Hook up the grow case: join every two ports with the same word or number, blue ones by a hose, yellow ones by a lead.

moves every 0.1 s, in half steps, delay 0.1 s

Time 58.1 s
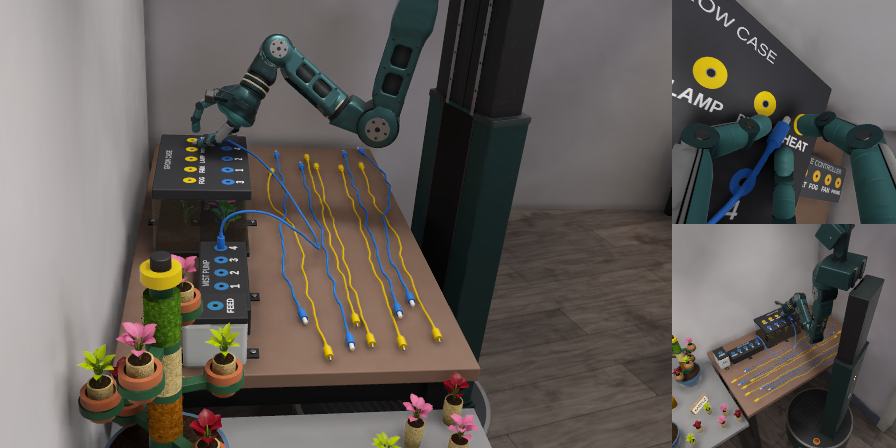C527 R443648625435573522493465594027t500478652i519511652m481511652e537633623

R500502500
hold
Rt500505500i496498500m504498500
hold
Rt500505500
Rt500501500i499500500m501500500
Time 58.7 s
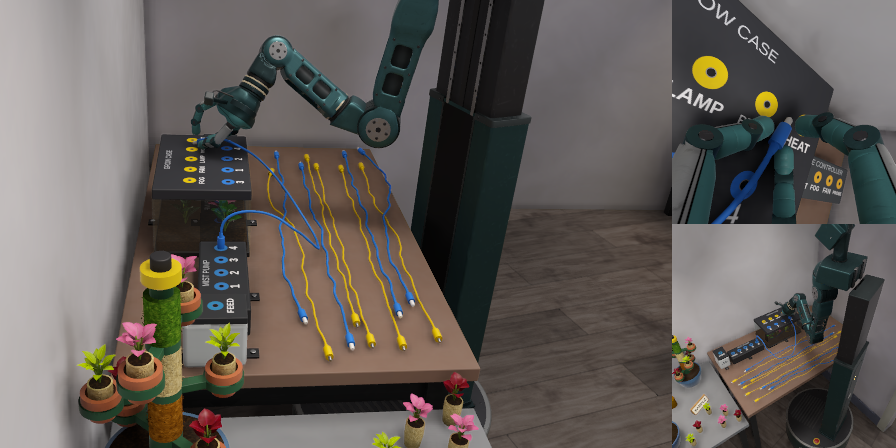C527 R443649625435573522493465594021t500482652i517510652m483510652e537633623

Rt500504498i495497498m505497498
Rt500501500i499499500m501499500
Rt500502499i498499499m502499499
Rt500506498i494497497m507496497
Rt500510495i489494494m512493493
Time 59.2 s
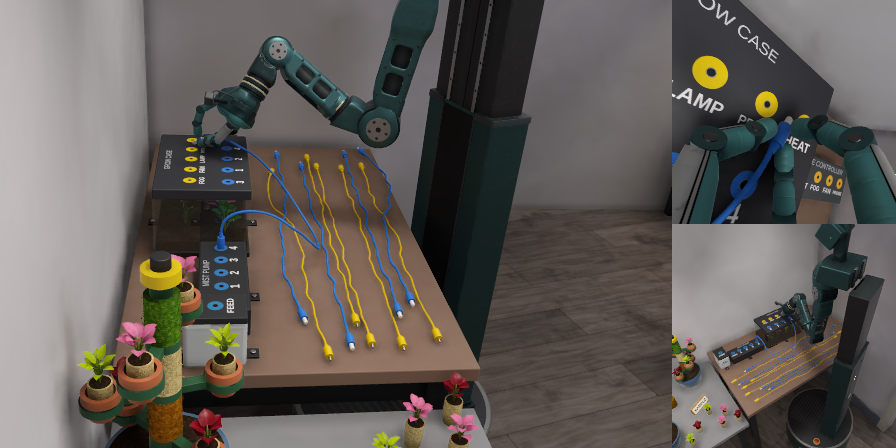C527 R443649625435573522493465594016t500484652i514508651m485508652e537633623

hold
Rt500509496m512493494
Ri496498498
R500496500
R500488500t500509496
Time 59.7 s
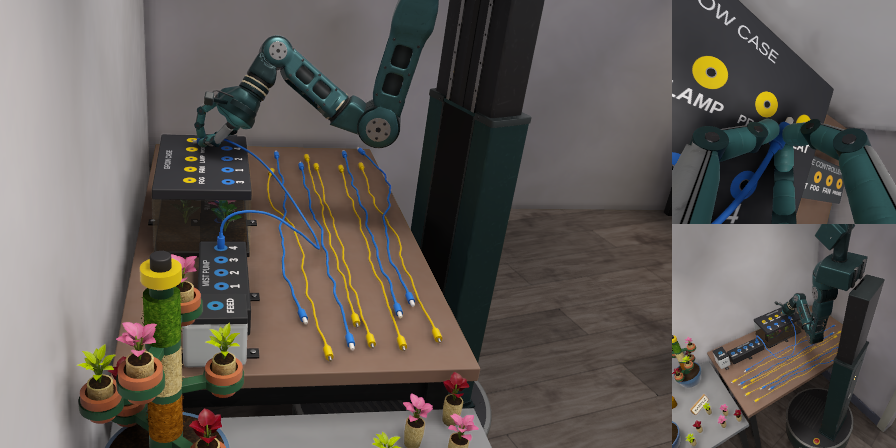C527 R443649625435573522493465594008t500486651i507504648m487508651e537633623

R510480508498502502500
R530478526495506505500
R550478548490514508500
R559478571487524515500
R559484587486528520500
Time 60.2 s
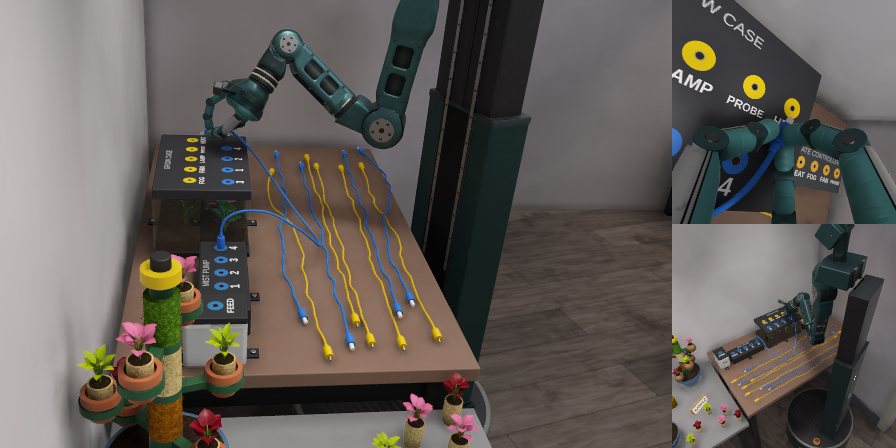C527 R448644630433571522499469595008t500486652i507504648m487508651e541633623

R554496594484530522500
R545508592486532522500m511492493
R538518588488532521500m511492493
R531528581488532521500m511492493
R525538574488532521500m511492493
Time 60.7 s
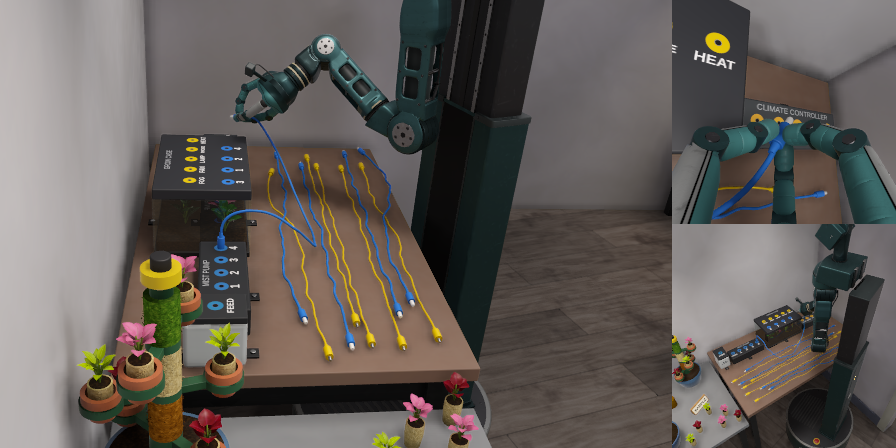C527 R461644654428562532528484595008t500486652i507504648m487507651e556633617

R517544566490534521500m511492493
R511548559492534520500m511492493
R504550552492534520500i497498499m511492494
R500550545490534521500m511492494
R494550536490534521500m511491493
